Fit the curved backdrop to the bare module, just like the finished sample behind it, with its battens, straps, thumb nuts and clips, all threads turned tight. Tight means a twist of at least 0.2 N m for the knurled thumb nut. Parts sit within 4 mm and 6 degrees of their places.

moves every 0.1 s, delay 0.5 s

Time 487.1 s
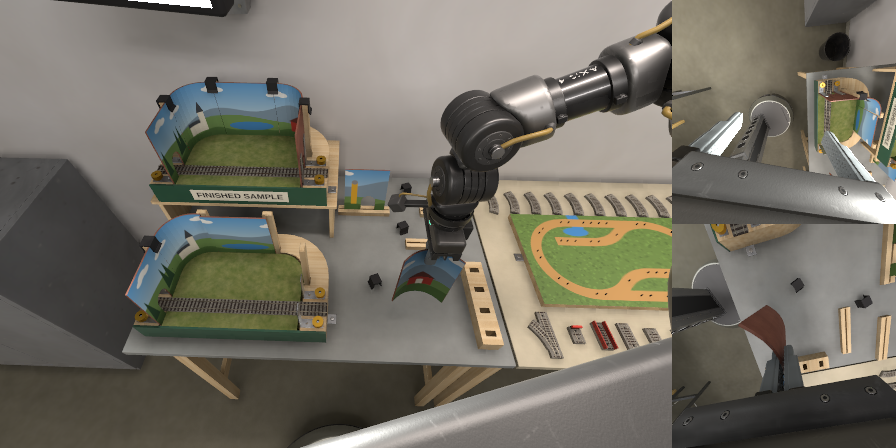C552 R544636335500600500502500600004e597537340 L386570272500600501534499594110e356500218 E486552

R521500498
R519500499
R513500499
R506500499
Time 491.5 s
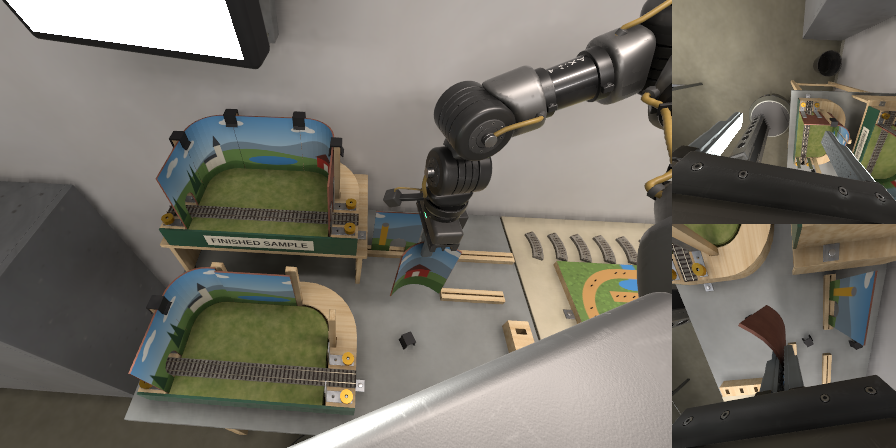C552 R542635339500600500493500600004e595537345 L382570260500600501524499597110e358500203 E480552

R453459480500522500500
R453459480499522500500
R453460480499522500500
R454467481500522500500e456471486
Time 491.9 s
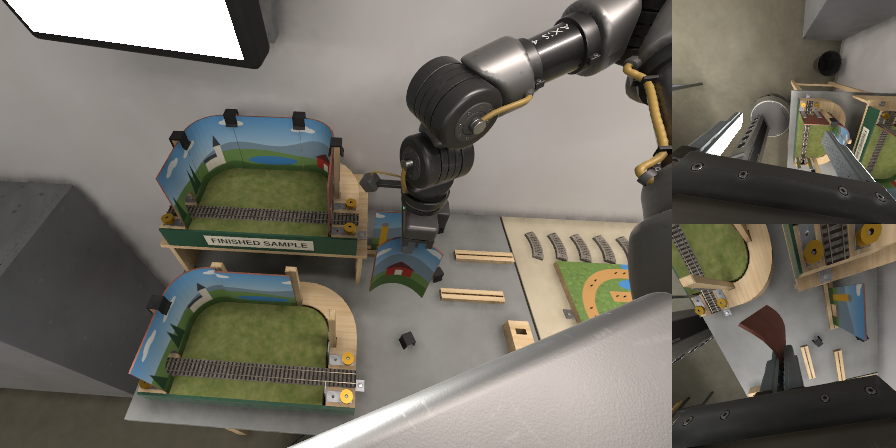C552 R529623333500600500515500599004e584529348 L382570260500600500524500597110e358500203 E480552

R455476482500521500500e457477486
R460489484500519500500
R467502487500516501500
R479520492500510501500
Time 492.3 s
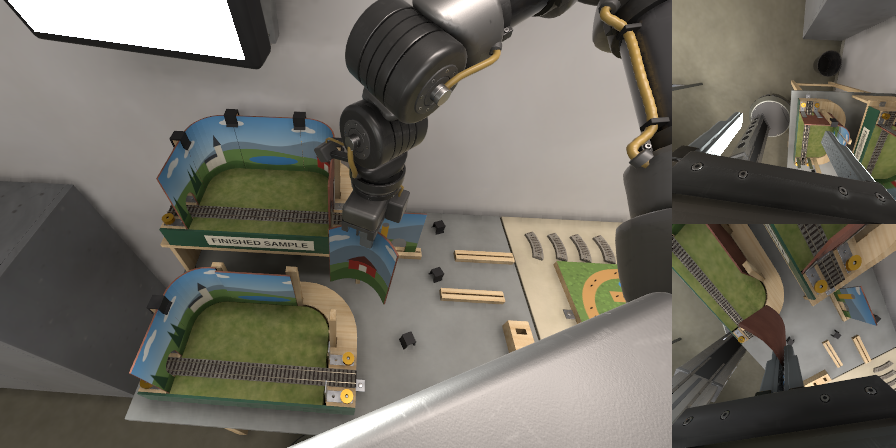C552 R509606325500600500545500589004e563513346 L382570260500600500524499597110e358500203 E480552

R489535496500505501500
R497549500500502500500
R500557501e482543513
R501558500e484544511
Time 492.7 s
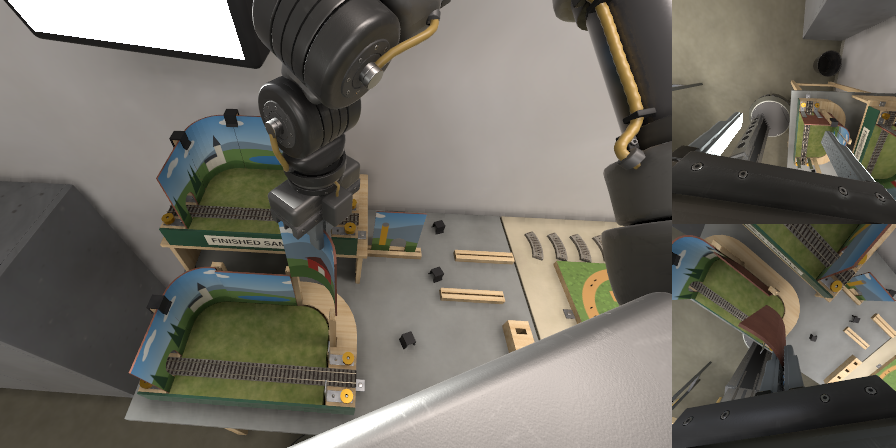C552 R492598317501600500569499573004e545504341 L382570260500600501524499597110e358500203 E480552

R501554500e489543510
R505543503e497536508
R509533507e504528507
R509522507
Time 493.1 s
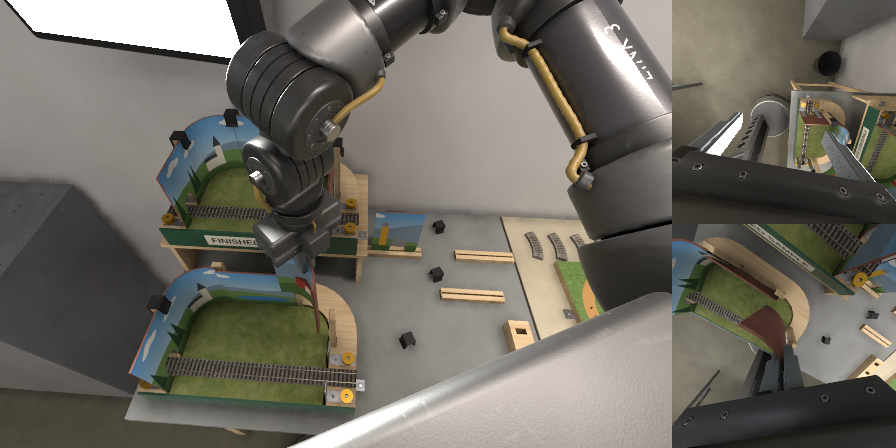C552 R487614315501600500574499567004e534514343 L382570260500600501524499597110e358500203 E480552

R508515506
R505507503
hold
hold
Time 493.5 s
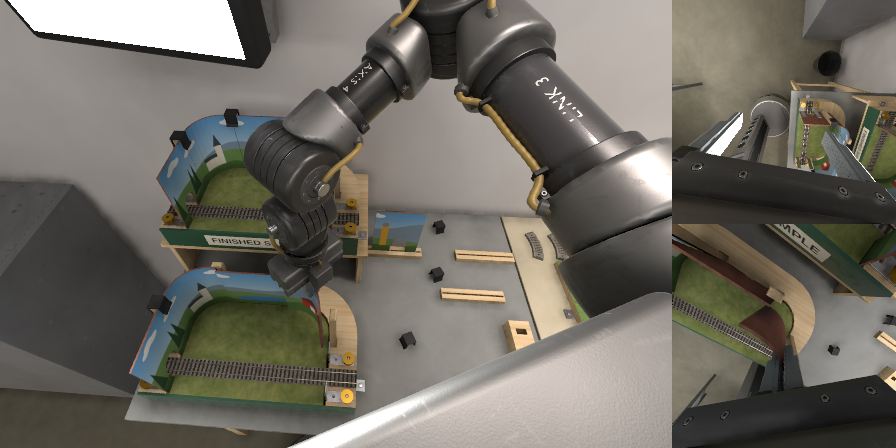C552 R488635316501600500574499568004e529532347 L382570260500600501524499597110e358500203 E480552

hold
hold
R501501501
R502502503
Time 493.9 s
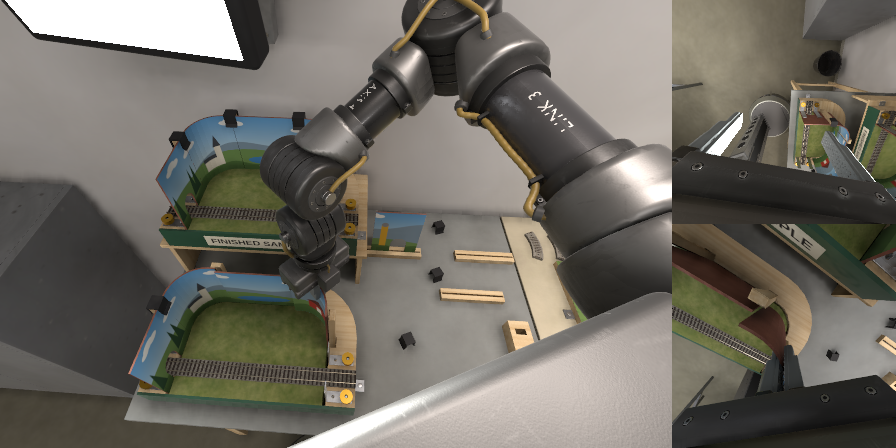C552 R490641318500600500574500567004e531538348 L382570260500600501524499597110e357500203 E480552

R503503504
R502502504499501500500
R501501505
R500501506
R501501506
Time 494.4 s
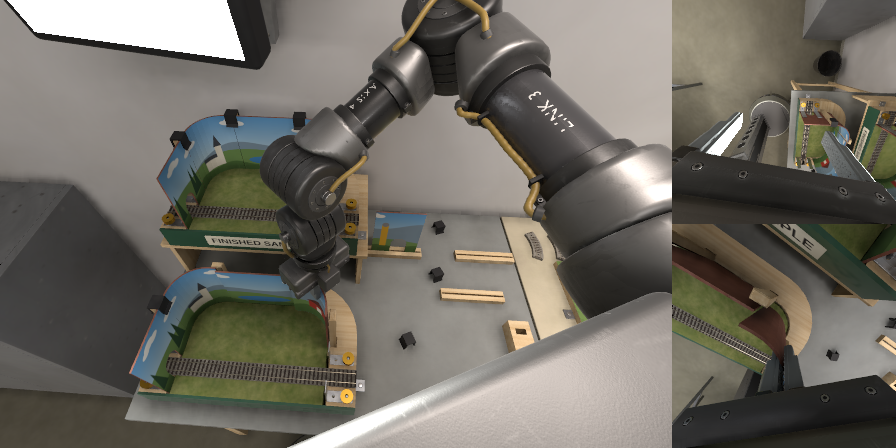C552 R490641318500600500574499568004e531538349 L382570260500600501524499597110e358500203 E480552

R501502505
R500503503
R500505501
R500505500
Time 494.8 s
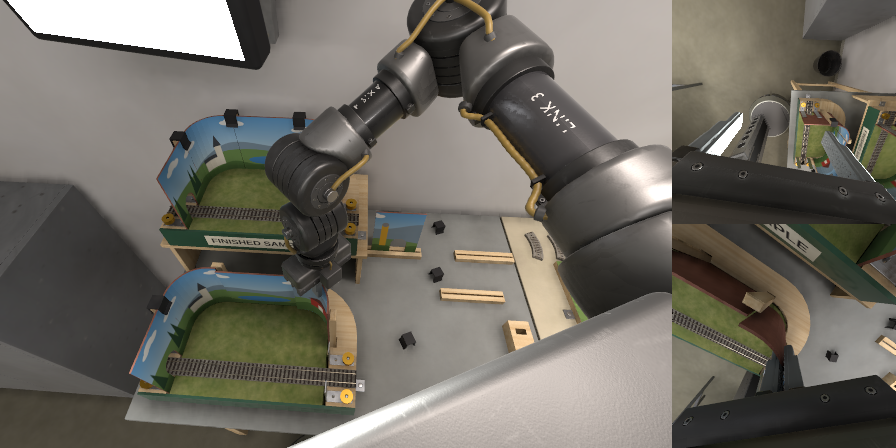C552 R491642320500600499574500567004e533539349 L382570260500600501524499597110e358500203 E480552

R500506500
R500506499
R500506499
R500505499
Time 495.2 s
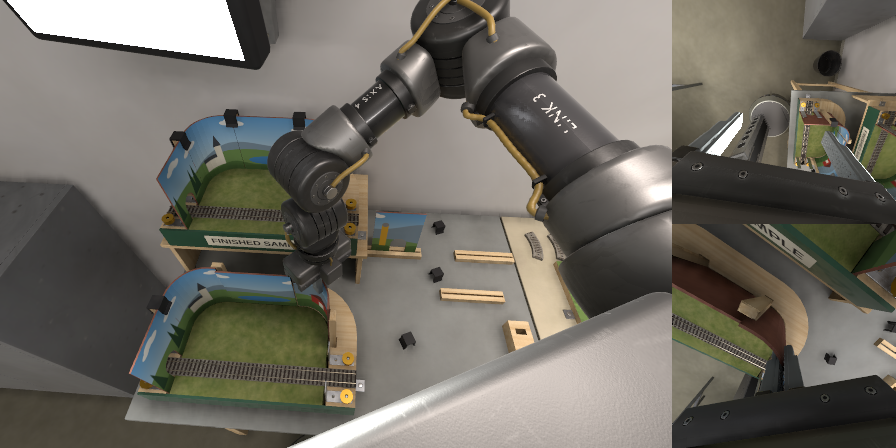C552 R491643322500600499574500567004e534540350 L382570260500600501524499597110e358500203 E480552

R500505500
R500506500
R500505500
hold
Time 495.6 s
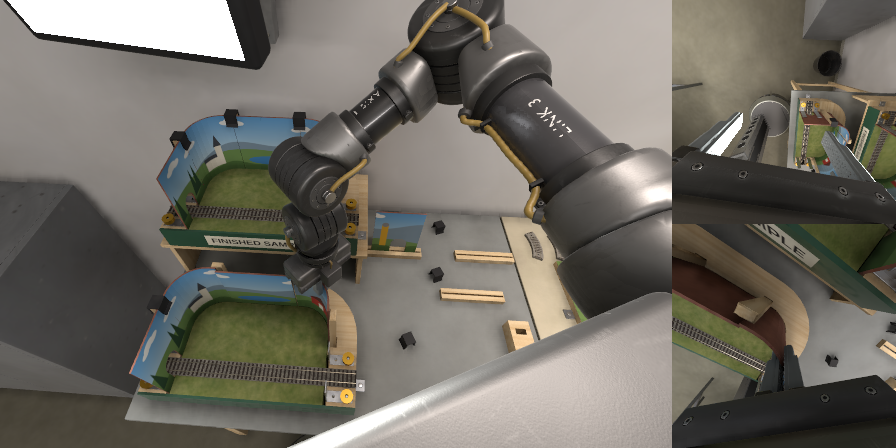C552 R491645322500600500574500567004e534542350 L382570260500600501524499597110e358500203 E480552

R500500500
hold
hold
hold
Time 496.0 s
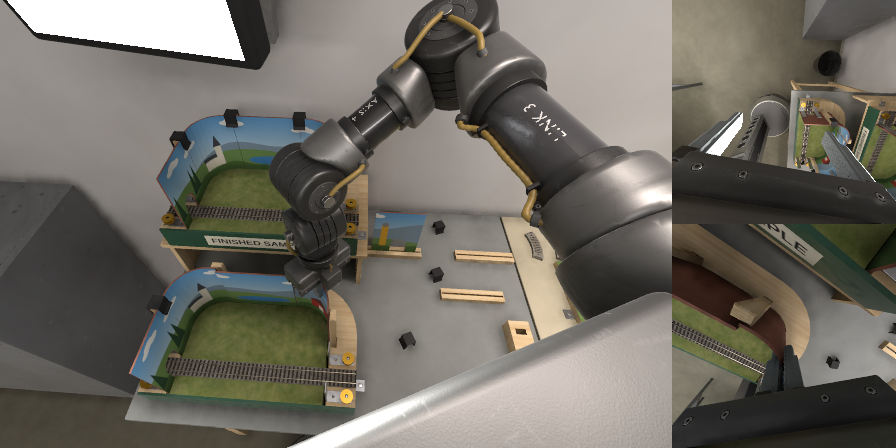C552 R491648322500600500574500567004e534544350 L382570260500600501524499597110e358500203 E480552

hold
hold
R500500500500500500513
hold
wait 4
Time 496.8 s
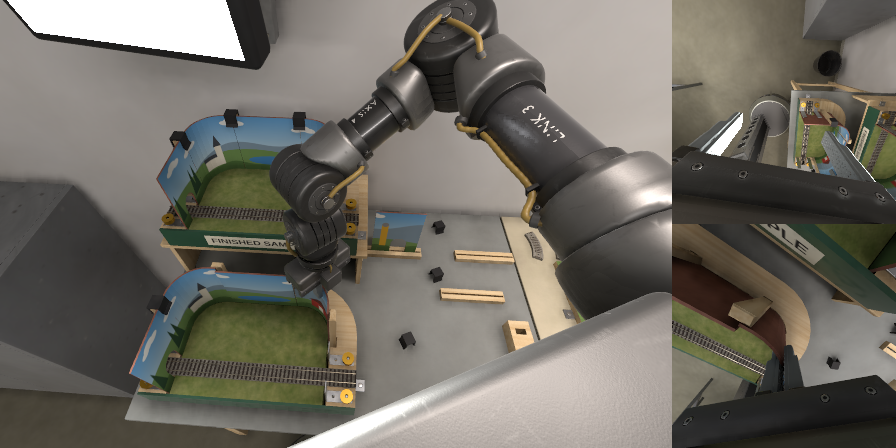C552 R491648322500600500574500567004e534545350 L382570260500600501524499597110e358500203 E480552

L502506501500499499460
L504515503499497498460
L506527505499494496460
R500500500 L508536508499492494500
L510547510499489492460
L512555512499487491460
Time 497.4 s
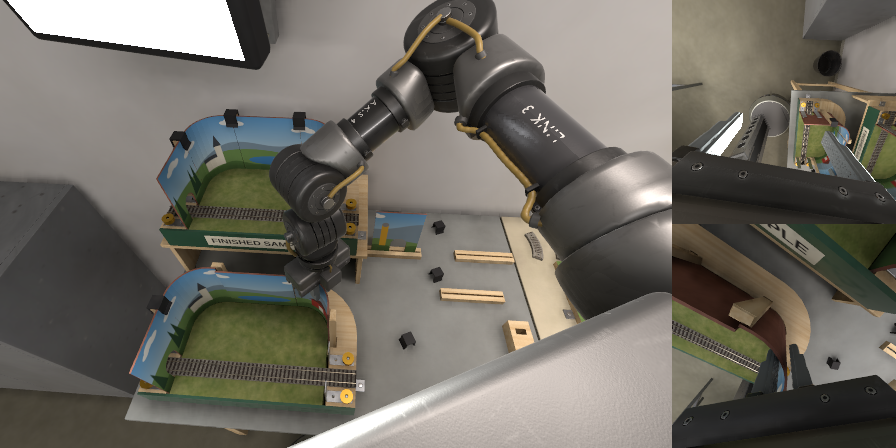C552 R491648322500600500574500567017e534545350 L382570260500600501524499597110e358500203 E480552

L514559512500487490470e484541518
L514559513500487490500e484547517
L514560513501486490500e485554513
L514559513501486491500e488552511
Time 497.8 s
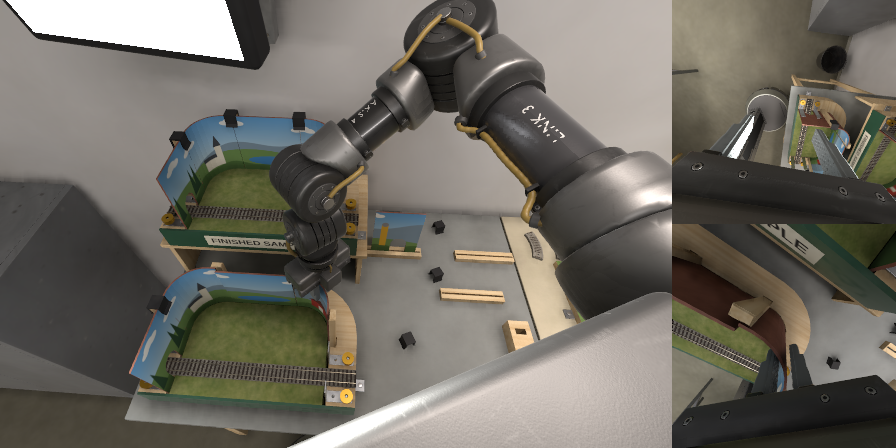C552 R491648322500600500574500567017e533545350 L385582263507600499515500599075e354506207 E480552

L514559513502486491500e492550508
L514560514503487490500
L513560515503486490500
L512559515503486491500
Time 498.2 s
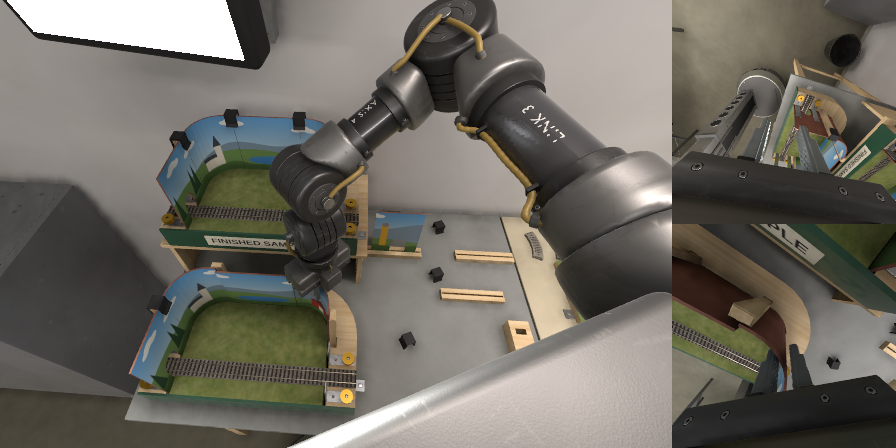C552 R491648322500600500574500567017e534545350 L390607268521598501496500600037e348521215 E480552

L513559515504486491500
L512558514504487491500e502534509
L511553513504488492500e504533511
L510547512504490494500e505532510
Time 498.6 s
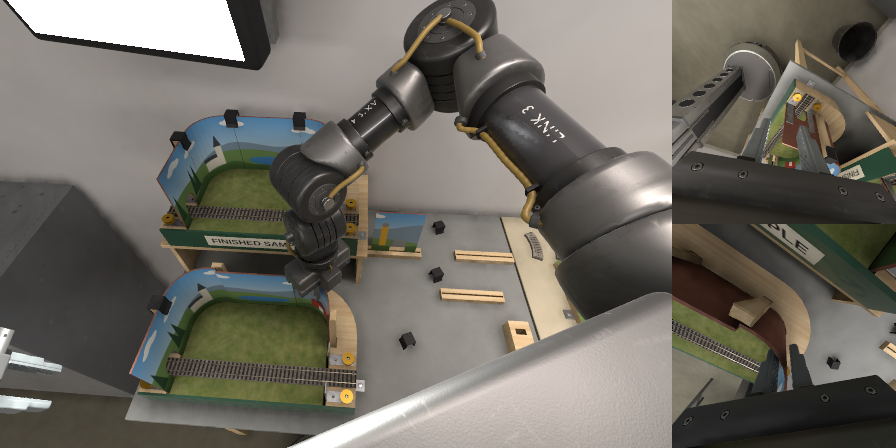C552 R491648322500600500574500567017e534545350 L396632274534594508476500597037e344542219 E480552

L510539510504493496500e506527511
L509531508503496497500
L508521507
L507513505501499500500
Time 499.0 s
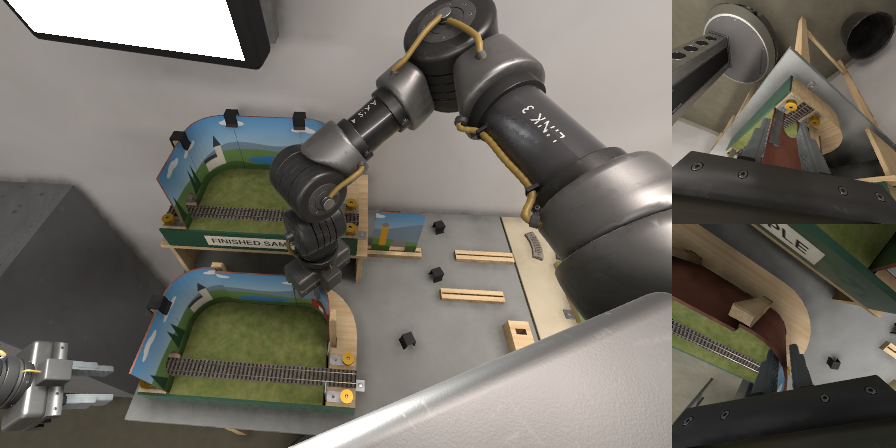C552 R491648322500600500574500567017e534545350 L401656280543588519458501591037e344556224 E480552

L504506503
L502502501
L500500500
hold
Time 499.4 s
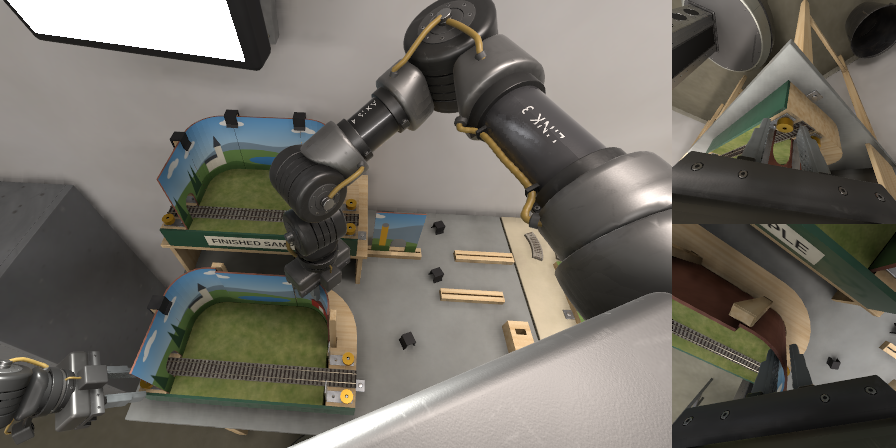C552 R491648322500600500574500567017e534545350 L405672284546585526450501587037e346568229 E480552

hold
L500500500
L500500500500500500494
L500499501
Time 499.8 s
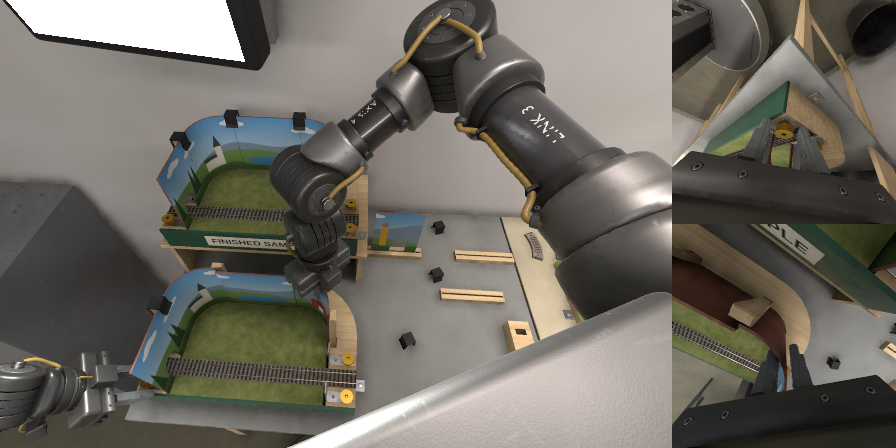C552 R491648322500600500574500567017e534545350 L407675285546585527449500586037e347571231 E480552

L500498501500500500462
hold
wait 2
L500499500500504500500
L500499500500511500500
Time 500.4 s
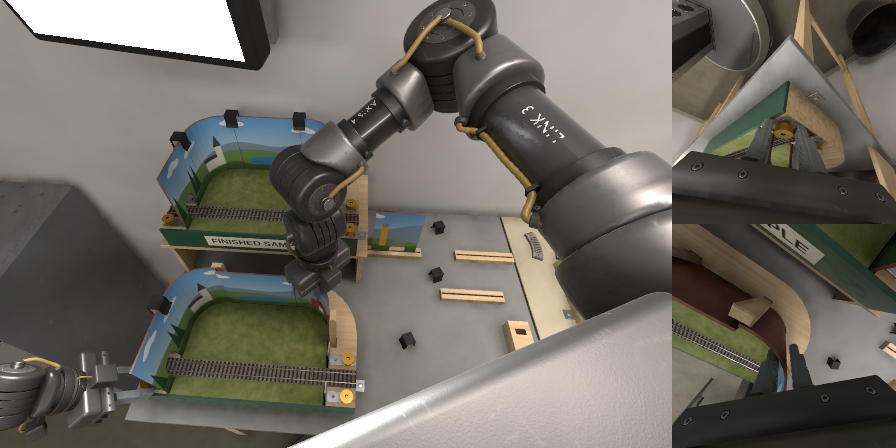C552 R491648322500600500574500567017e534545350 L406674285546585527449500586026e347571231 E480552

L500499500500516500500
L501499500500517500500
L500499500500517500500
L500499500500518500500
L500499500500518500500
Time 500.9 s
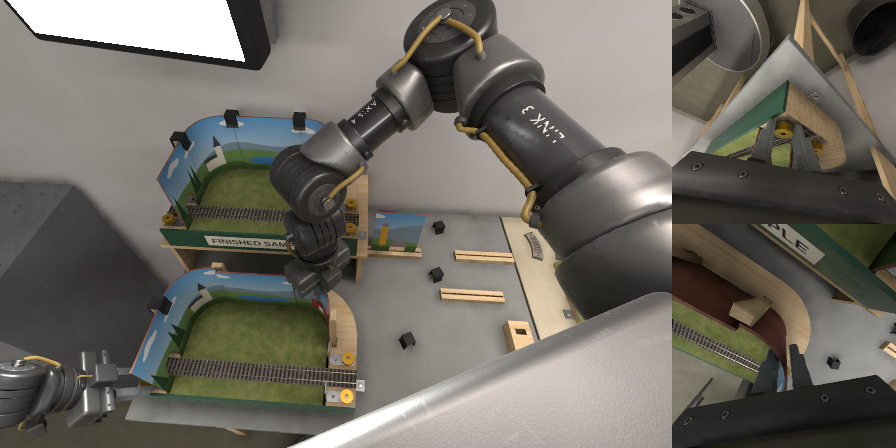C552 R491648322500600500574500567017e534545350 L407674285547585525453500588024e348571232 E480552

L500500500501517500500
L500500500500517500500
L501500500500517501500
L500500500500514501500
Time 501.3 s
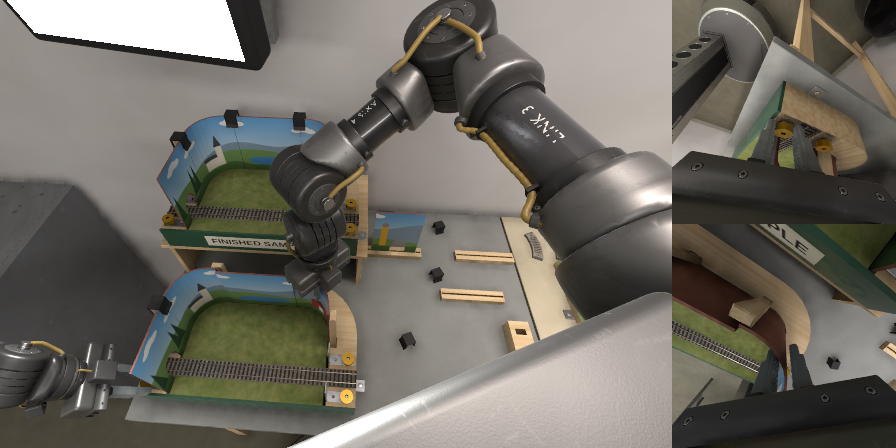C552 R491648322500600500574500567017e534545350 L407674285552585513476500597024e349569238 E480552

L500500500501508500500
hold
hold
L500500500500500500510
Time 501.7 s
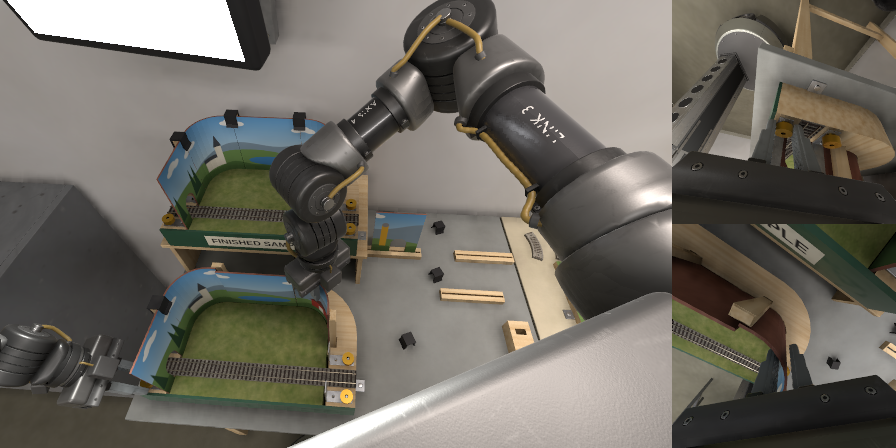C552 R491648322500600500574500567017e533545350 L406674285553585499500501600023e351568246 E480552

L500500500500500500508
hold
hold
L501499502
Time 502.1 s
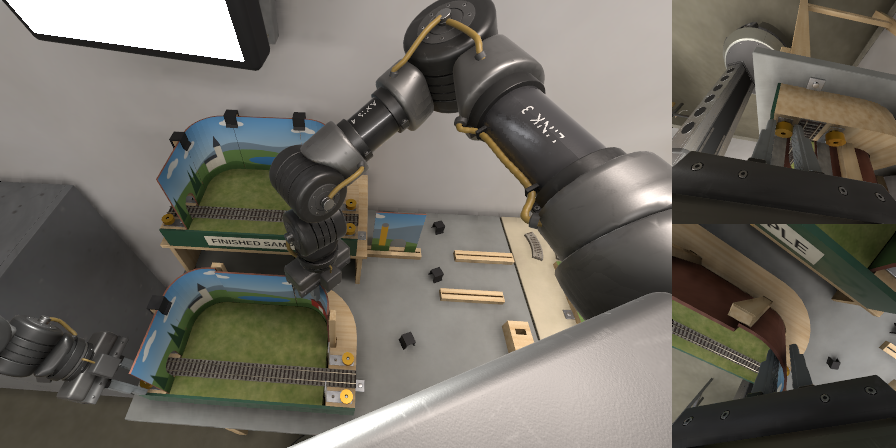C552 R491648322500600500574500567017e533545350 L406674285553585495510500600023e353567250 E480552

L501493502
L500484501
L498473498501500502500
L495463494501501504500e489477482
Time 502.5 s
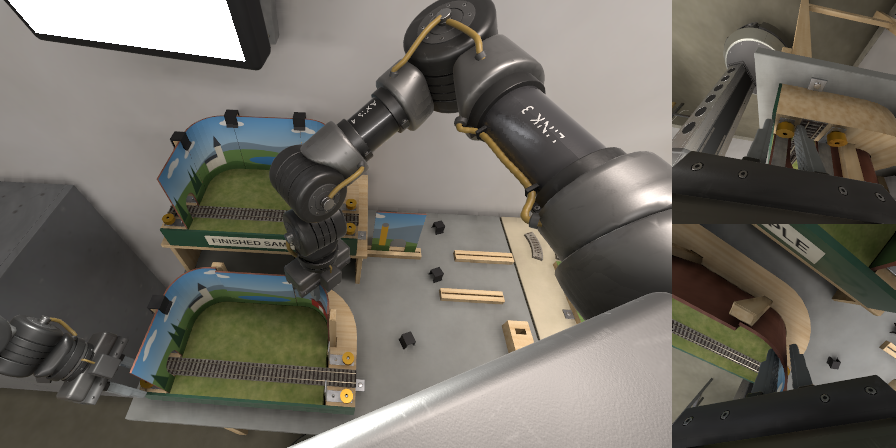C552 R491648322500600500574500567017e533545350 L406674285553585494510500599031e353567251 E480552

L491453490501502506500
L487447486501502508500
L486442486501503509500
L486442485501503509500e493470472
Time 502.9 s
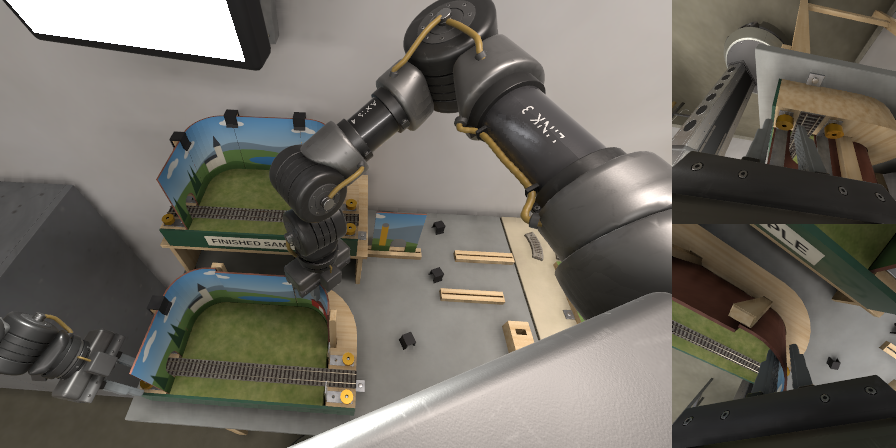C552 R491648322501600499574500567017e534545350 L406670285552585495510500600031e352565249 E480552

L485441485501503509500
L485441485501502510500
L485442485501502510500
L485441485501503509500e502465477
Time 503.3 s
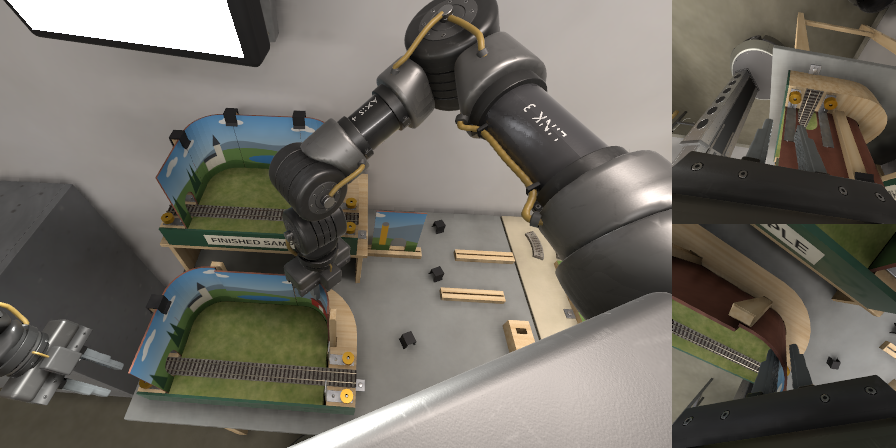C552 R491647322501600499574500567017e534544350 L402649280543590496512499599031e348552240 E480552

L485441485500503509500e504464479
L485440485500502510500e506462479
L485440486501502510500e509459478
L486442486501503509500e513455476
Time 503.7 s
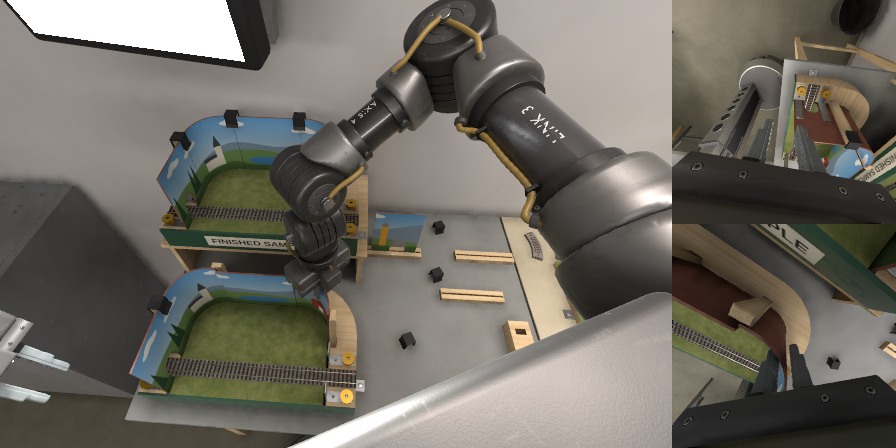C552 R491648322501600499574500567017e534545350 L396625274530595497516499599031e345540228 E480552

L487446486501503508500e514461478
L488452488501502508500e514467480
L490460490501501507500e515469483
L492468493500501505500e515471484
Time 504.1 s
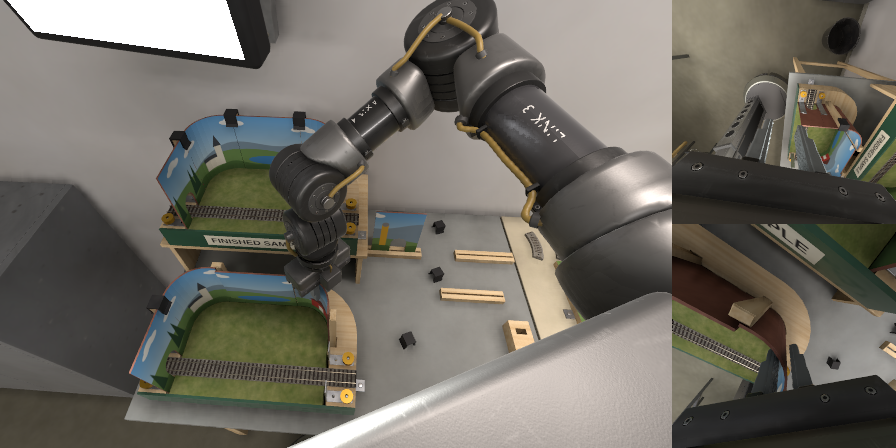C552 R491648322501600499574500567017e534545350 L389600268517599498519499598031e347526218 E480552

L494477495500501503500e513478488
L496485497500501502500e510485491
L498492498
L499497499500500501500
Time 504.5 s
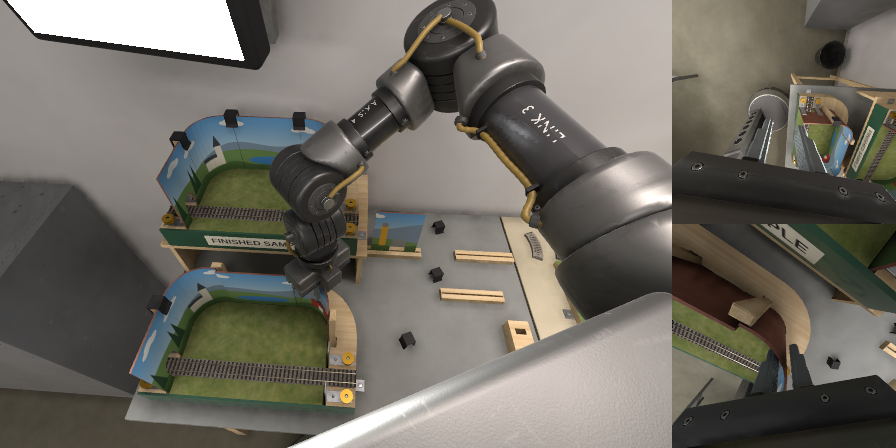C552 R491648322500600499574500567017e533545350 L384579262505600500523499597031e352510209 E480552

hold
hold
L501500500
hold
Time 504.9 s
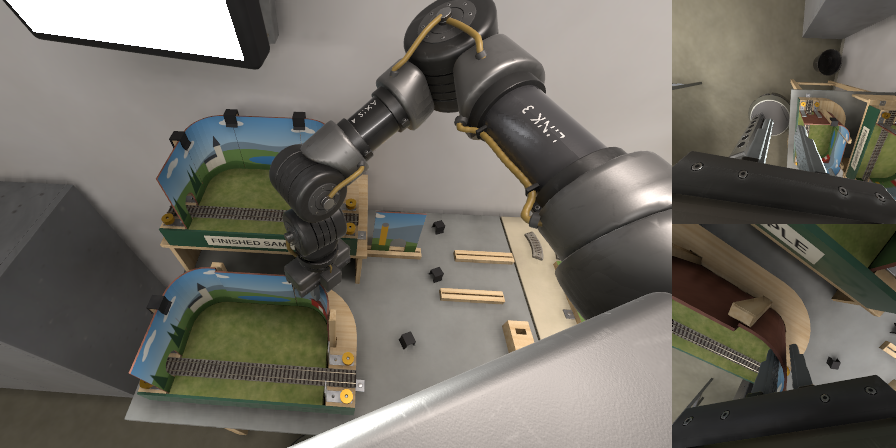C552 R491648322500600499574500567017e533545350 L382570260501600501524499597031e357501203 E480552

hold
hold
hold
hold
hold
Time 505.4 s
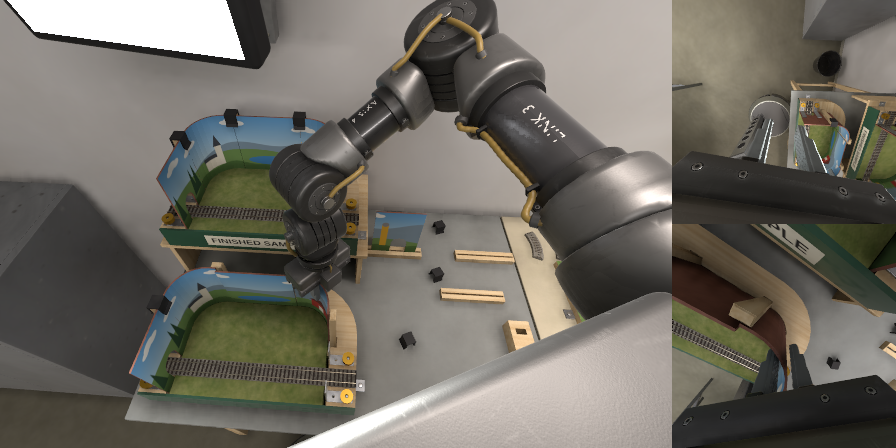C552 R491648322500600500574500567017e534545350 L382570260500600501524499597031e358500202 E480552

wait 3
R501493500
R502484500500501500500 L500500500
R503472502500502500500
R505463503500503500500
R505460504500503500500
R507463505500504500500
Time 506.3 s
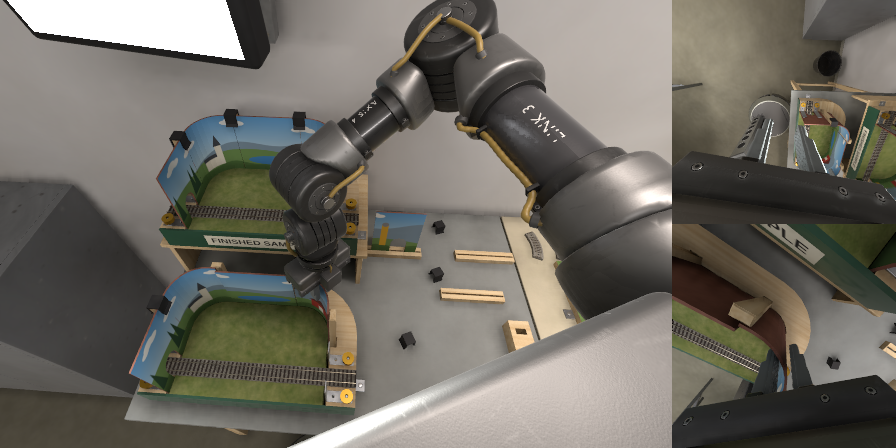C552 R491648322500600500574500567017e534545350 L382570260500600501524499597031e358500203 E480552

R513473511500509500500
R520481518500514500521e529482500
R530485526500520500500
R538484532500526500500
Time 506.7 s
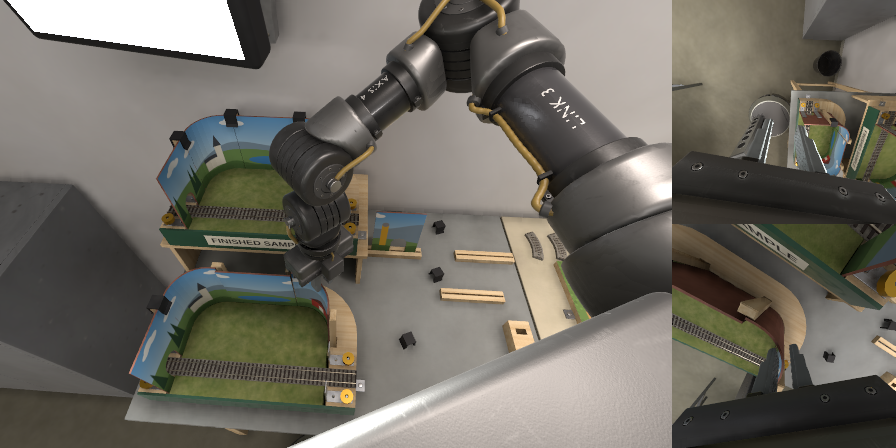C552 R492637323500600500576500565017e537536350 L382570260500600501524499597031e358500203 E480552

R543484536500529500500
R545486538500530500500
R546493538500531500500
R546499539500532499500e547503492
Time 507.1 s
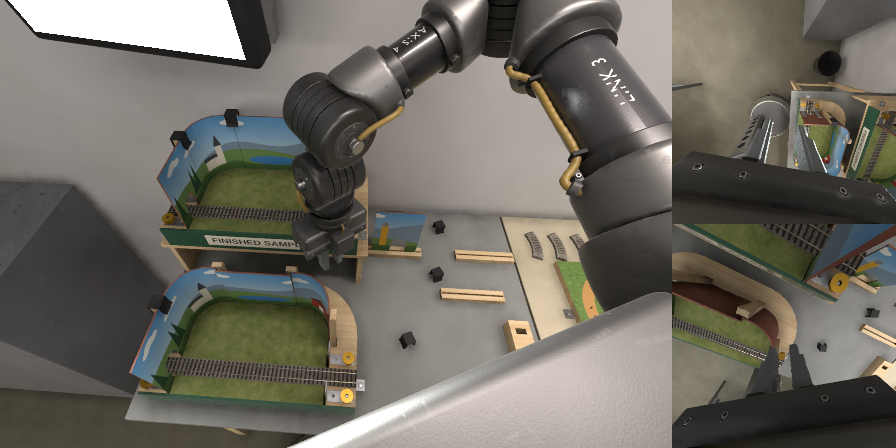C552 R498625328500600500584500555017e547526350 L382570260500600501524499597031e358500203 E480552

R547503541500533499500e542505491
R547503541500533500500e538507490
R548504541500533500500e535509490
R549504542501533499500e529509491
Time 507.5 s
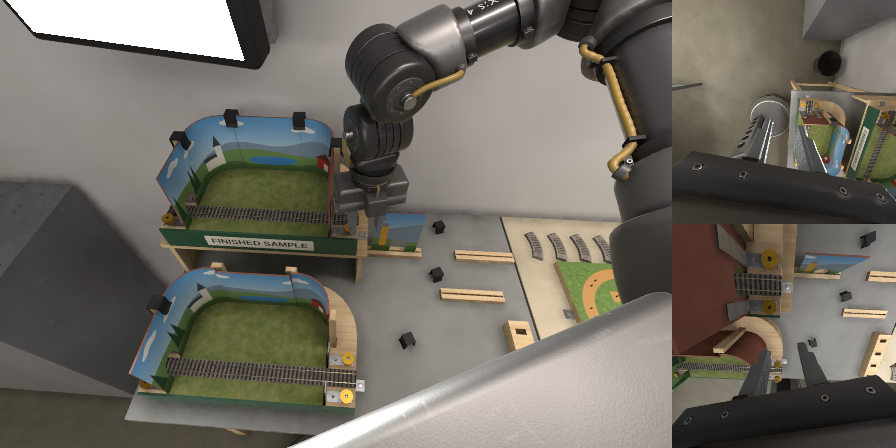C552 R514619342499600500598501518038e569523349 L382570260500600501524499597031e358500202 E480552

R548503541501533499500e522509493
R548503541501533500500e518509494
R545504540501531500500e513509496
R542504537500529499500e506508499
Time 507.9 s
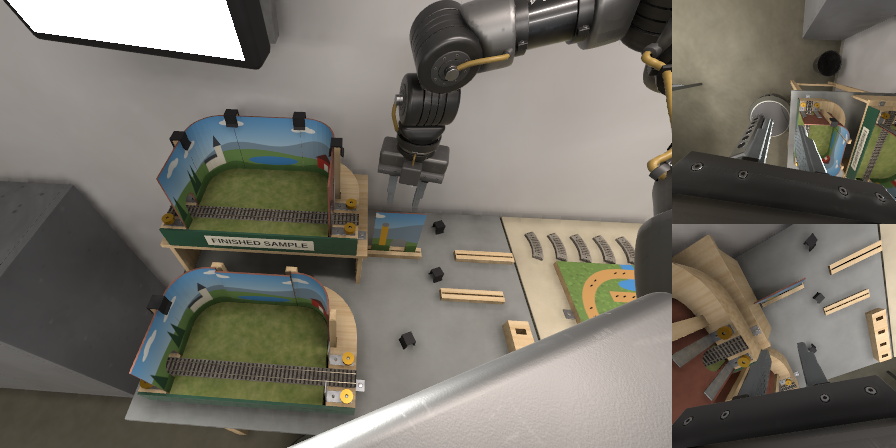C552 R533619360499600499595500470038e588525346 L382570260500600501524499597031e358500202 E480552

R537503532500526499500e501507501
R529503526501521500500
R521508519501515499500
R512514511500509499500
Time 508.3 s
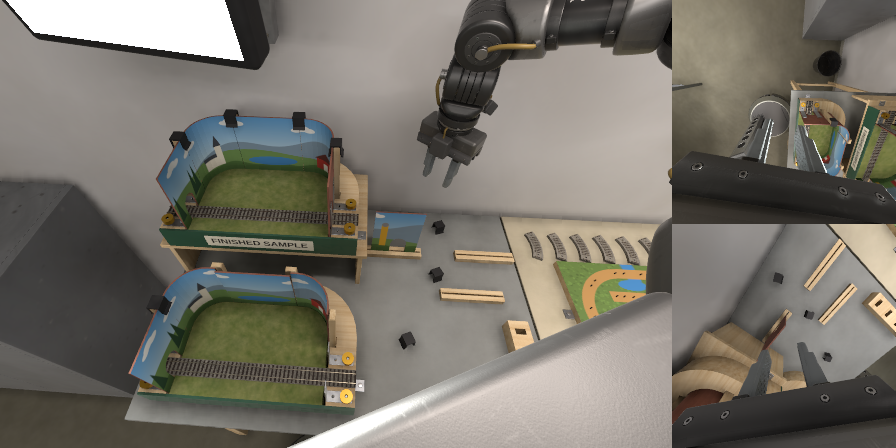C552 R554620377499600500570500429038e599529342 L382570260500600501524499597031e358500203 E480552

R505527506
R501539502
R500551501501500500500
R500558500
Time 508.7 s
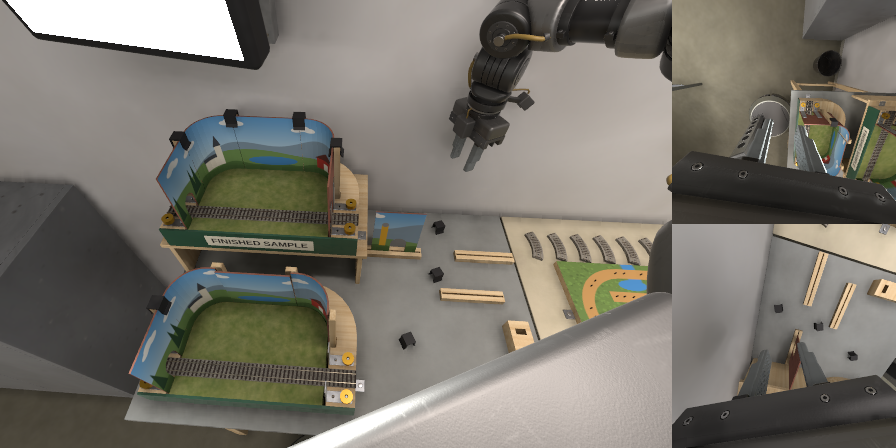C552 R569622391499600500539500408038e600533342 L382570260500600501524499597031e358500202 E480552

R500563500
R499562500
R500557500
R500551500
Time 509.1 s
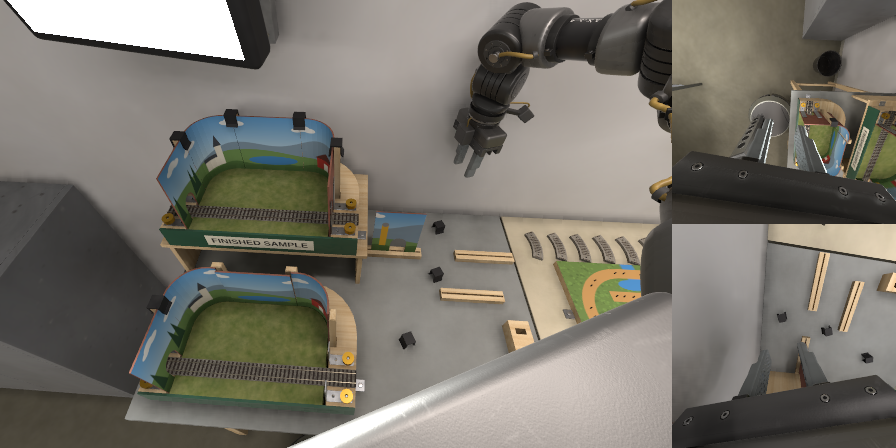C552 R573633395500600499531499405038e598539345 L382570260500600501524499597031e358500203 E480552

R499542500
R499534500
R500524500
R500516500
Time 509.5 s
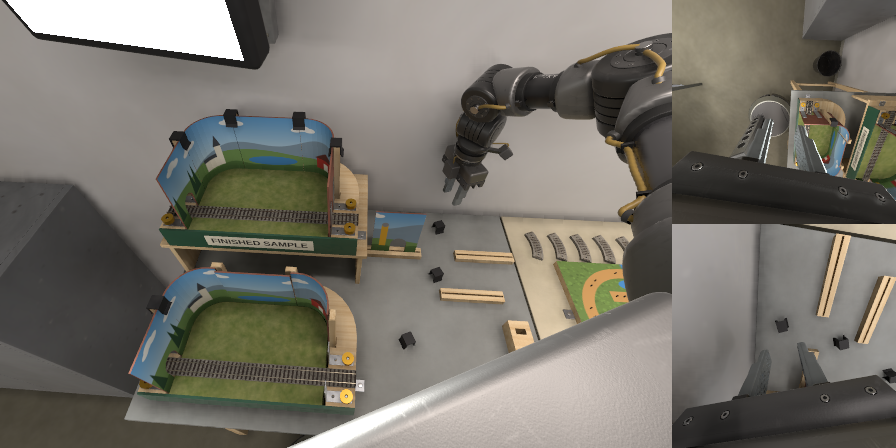C552 R572658395500600500531500405038e594555347 L382570260500600501524499597031e358500202 E480552

R500508500
hold
hold
hold
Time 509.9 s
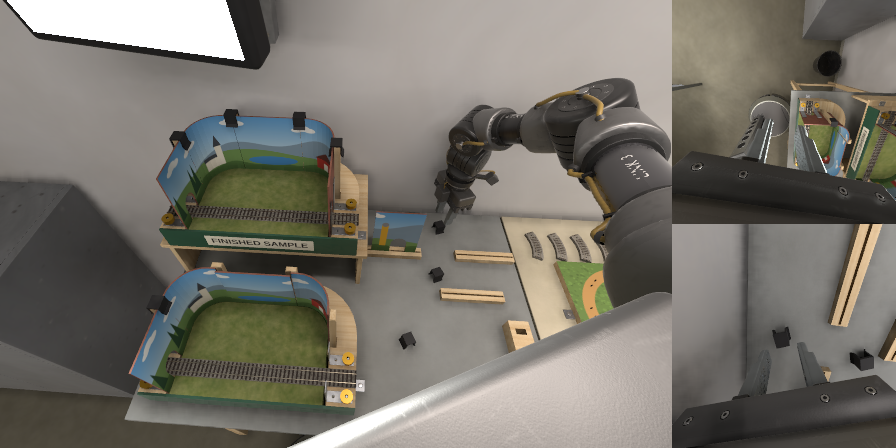C552 R572677394500600500531500405038e587569347 L382570260500600501524499597031e358500202 E480552

R500507502
R500515504
R500520503
R500519502500499500500
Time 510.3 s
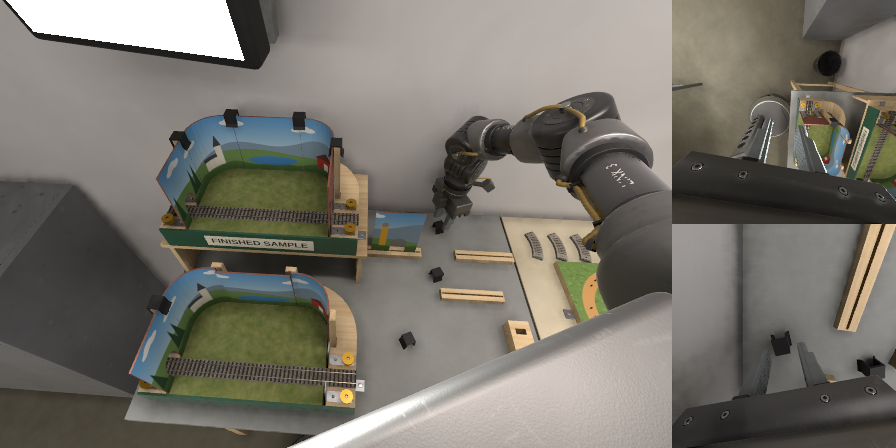C552 R573681395500600500531500405038e586572347 L382570260500600501524499597031e358500203 E480552

R500512500
R501504499
hold
R500500499500500500462
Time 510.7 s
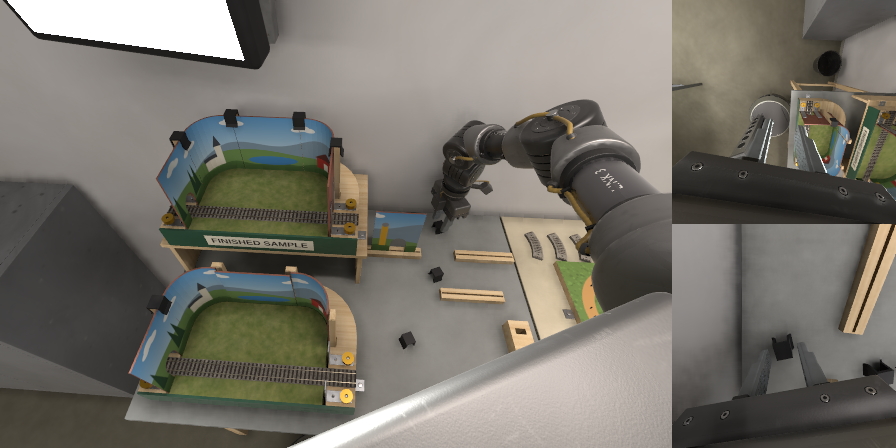C552 R572685396500600500531500405038e583575347 L382570260500600501524499597031e358500203 E480552

hold
hold
hold
R500499500
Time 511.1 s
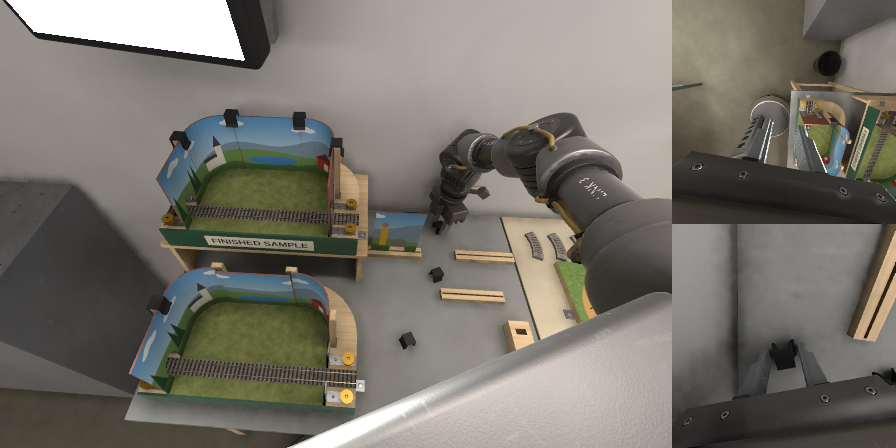C552 R573689396500600500532500405038e579580346 L382570260500600501524499597031e358500202 E480552

R500494500
R500487500
R500476500
R501468500
R500464500
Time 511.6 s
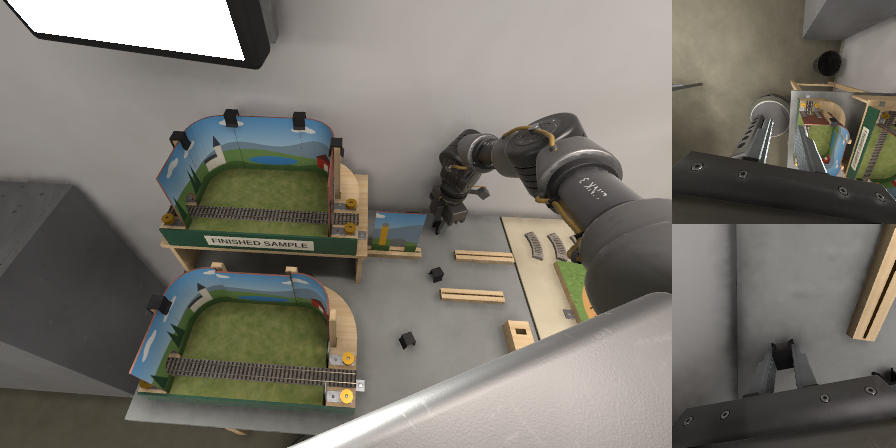C552 R573689396500600500532500405023e580580346 L382570260500600501524499597031e358500203 E480552

R500466499
R500473499
R500482500
R500491500
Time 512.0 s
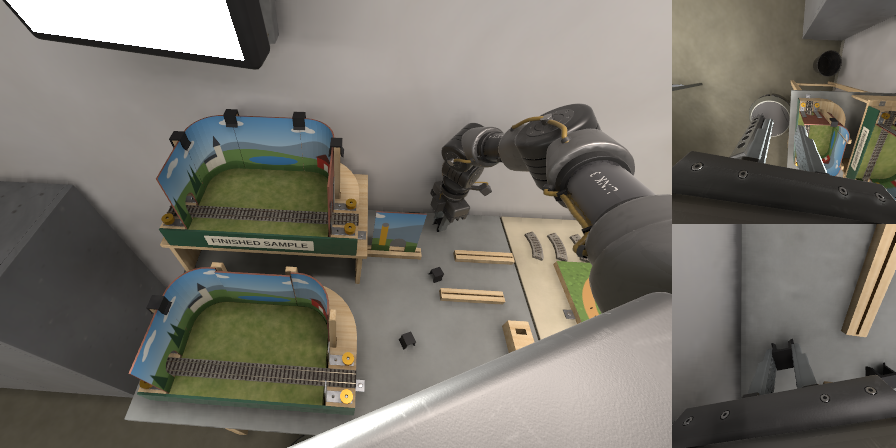C552 R573684395500600500532500405023e583575347 L382570260500600501524499597031e358500202 E480552

hold
hold
hold
R500492500
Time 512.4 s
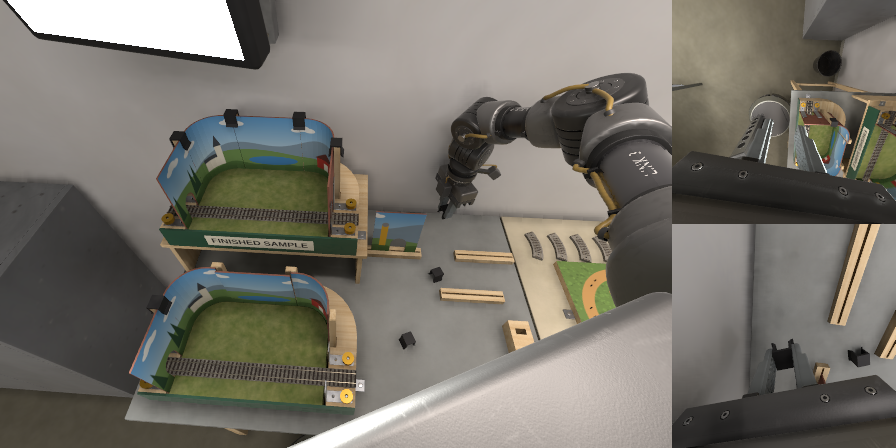C552 R573670396500600500532500405023e590565347 L382570260500600501524499597031e358500203 E480552

R500482500
R500469500e509477499
R500458499e511470498
R500446500e512465496
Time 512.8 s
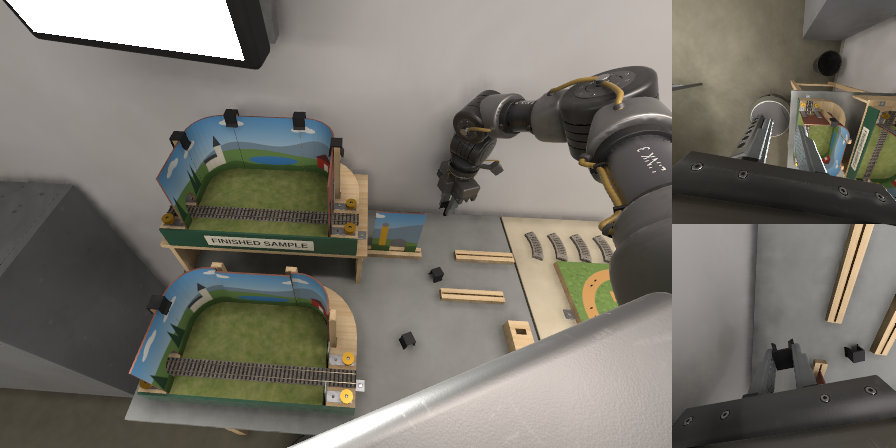C552 R573668396500600500532500405023e591563347 L382570260500600501524499597031e358500202 E480552

R500439499e512462495
R500435499
R500433500
R500434500
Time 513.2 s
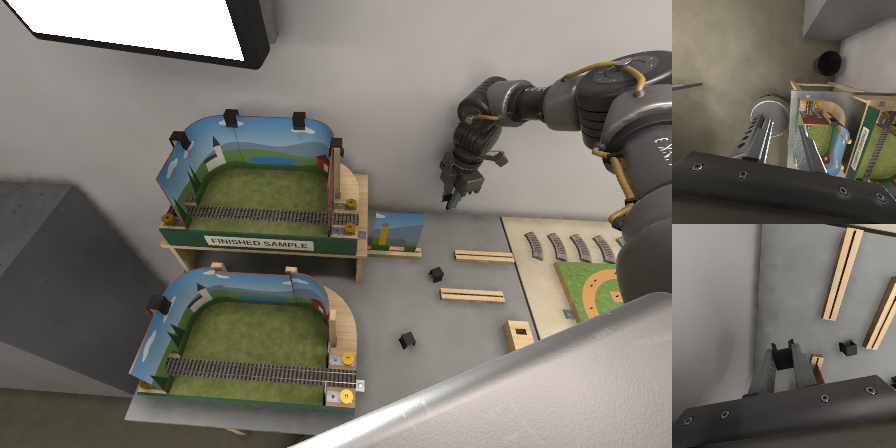C552 R573659396500600500532500405023e593558347 L382570260500600501524499597031e358500202 E480552

R499434500e499460492
R499434500e494457492
R500435500e490455491
R500442500e488461492
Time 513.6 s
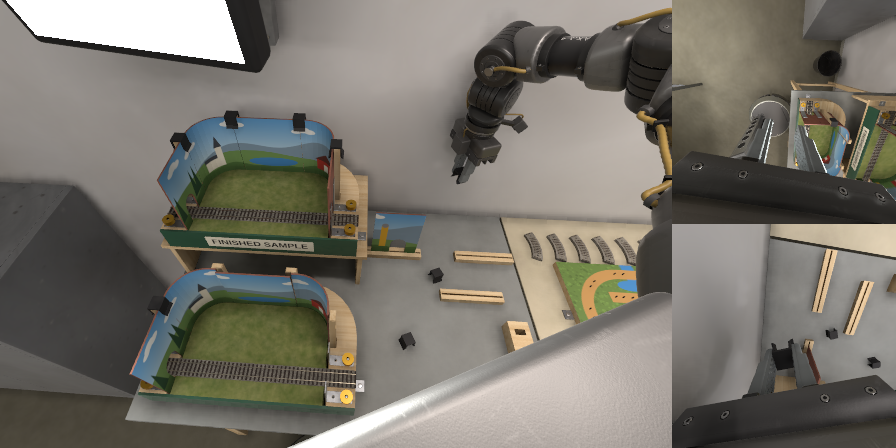C552 R573634396500600501532501405023e599544345 L382571260500600501524499597031e358500203 E480552

R500450500e486463491
R498460498e488471492
R497471496e492477492
R495489492e500487493
